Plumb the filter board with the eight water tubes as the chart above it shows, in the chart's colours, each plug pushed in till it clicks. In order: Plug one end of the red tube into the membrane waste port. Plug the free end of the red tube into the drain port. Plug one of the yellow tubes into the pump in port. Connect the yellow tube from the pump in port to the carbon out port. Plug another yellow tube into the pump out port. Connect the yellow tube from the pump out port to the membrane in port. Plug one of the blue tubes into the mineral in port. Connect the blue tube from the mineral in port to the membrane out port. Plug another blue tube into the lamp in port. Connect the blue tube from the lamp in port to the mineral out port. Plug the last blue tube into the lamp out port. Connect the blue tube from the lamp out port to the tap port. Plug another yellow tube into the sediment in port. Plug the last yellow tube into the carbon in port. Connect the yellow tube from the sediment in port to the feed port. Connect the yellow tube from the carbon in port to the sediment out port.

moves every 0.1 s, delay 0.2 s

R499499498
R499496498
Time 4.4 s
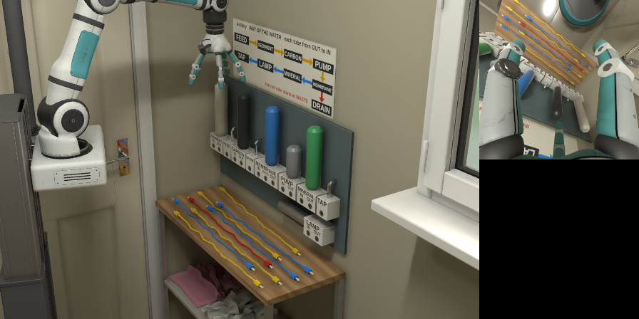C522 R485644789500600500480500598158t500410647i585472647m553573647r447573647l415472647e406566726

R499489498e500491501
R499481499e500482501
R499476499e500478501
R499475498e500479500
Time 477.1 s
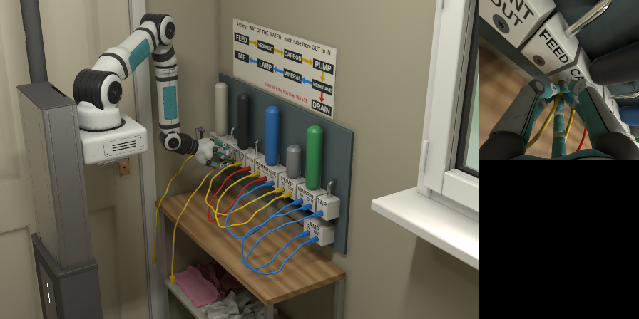C522 R495736835582546534538500407009t500489645i513496646m507510645r491511645l488495646e439606803

hold
hold
hold
hold
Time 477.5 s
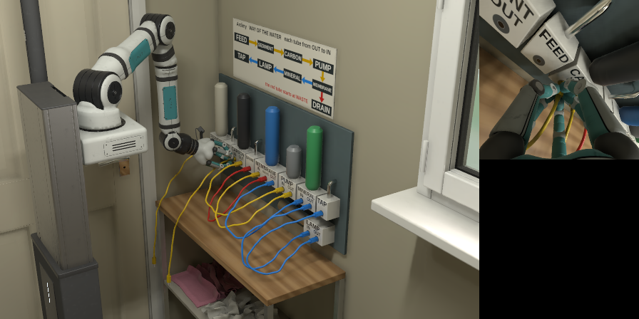C522 R495736835582546534538500407009t500489645i513496646m507510645r491511645l488495646e439606803

hold
hold
hold
hold
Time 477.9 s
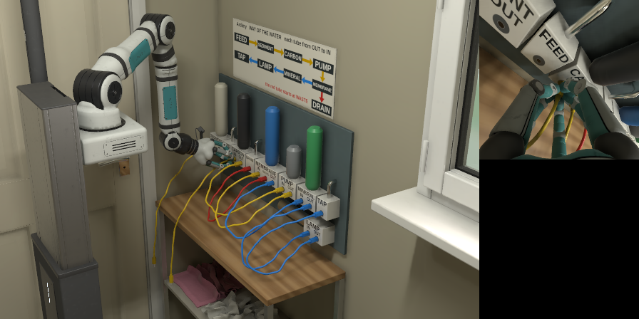C522 R495736835582546534538500407009t500489645i513496646m507510645r491511645l488495646e439606803

hold
hold
hold
hold
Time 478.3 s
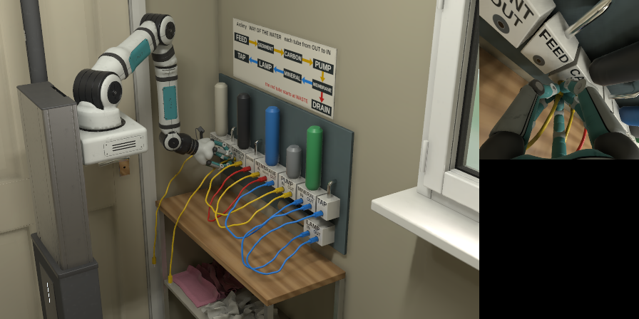C522 R495736835582546534538500407009t500489645i513496646m507510645r491511645l488495646e439606803

R506500503t500520485i470510476m482476477r519474477l531511475
R500499499t500506497i490503495m494492495r506492495l510504495
R497498497t500499500i500500499m499500500r500500501l499500500
R496497496i501500500m500500499r499501500
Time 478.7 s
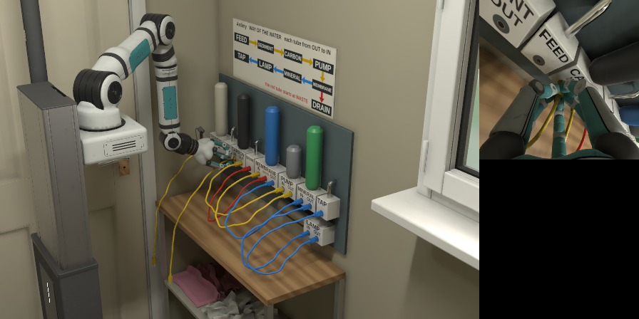C522 R495736835582545534538500407009t500489645i513496646m508510646r492511645l488495647e438606803

R491494494t500500499m500501499l500500499
R485490492499499500500t500500499i501500500r500501499l500500499
R482484493496497501500t500497499i504499500m502503500r498503499l497499499
R481479495492494503500t500492500i507498500m504506500r495506499l492498499
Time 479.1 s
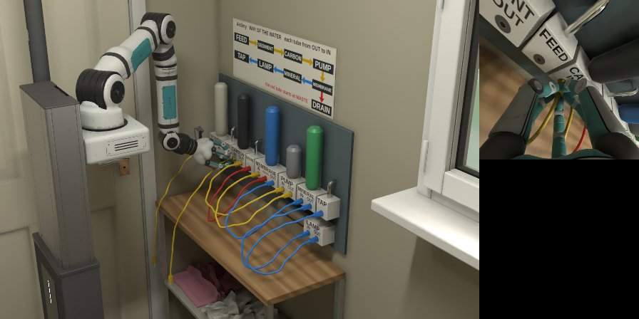C522 R493735834582545534538501407012t500487646i514496646m508511645r491513646l486495647e437605804

R480475495485488505500t500488501i510497500m507509501r493509500l489497499
R479472495478481508500t500489501i509497500m506508501r494508501l491498500
R479471496476476508500t500493501i506498501r497504502
R478472497477474507500r500501501l498500501
